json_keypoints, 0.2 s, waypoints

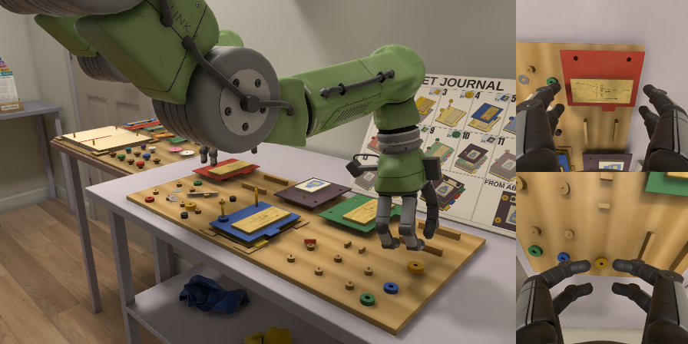R 478 -271 857, 3 -22 -98, 99 13 0, 27, tips 18 -22 131, 18 22 131, -18 21 130, -18 -21 130. L 580 273 870, 0 0 -100, 100 1 0, 120, tips 18 68 147, 18 -68 147, -18 -68 147, -18 68 147. Base. Camera -100 -529 1183, 66 68 -33, 71 -70 -2
{"right": {"points": [473.8, -245.0, 973.9, 454.1, -273.9, 856.7, 501.0, -267.8, 856.9], "thumb": [18.3, -21.7, 131.0], "index": [18.4, 21.6, 131.2], "middle": [-18.4, 21.0, 130.2], "ring": [-18.4, -21.2, 130.4]}, "left": {"points": [579.9, 273.3, 989.9, 650.1, 273.8, 869.9, 509.7, 272.2, 869.9], "thumb": [18.4, 68.0, 146.8], "index": [18.4, -68.3, 146.9], "middle": [-18.4, -67.8, 146.6], "ring": [-18.4, 68.1, 146.6]}, "base": [0.0, 0.0, 0.000]}

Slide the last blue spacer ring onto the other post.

{"right": {"points": [460.9, -249.1, 971.0, 442.5, -279.4, 853.9, 489.2, -271.1, 854.1], "thumb": [18.3, -22.5, 131.0], "index": [18.4, 21.7, 131.1], "middle": [-18.4, 20.7, 130.1], "ring": [-18.4, -20.9, 130.3]}, "left": {"points": [579.8, 273.5, 989.7, 650.0, 274.0, 869.7, 509.7, 272.3, 869.7], "thumb": [18.4, 67.9, 146.9], "index": [18.4, -68.6, 147.0], "middle": [-18.4, -67.8, 146.7], "ring": [-18.4, 68.0, 146.7]}}
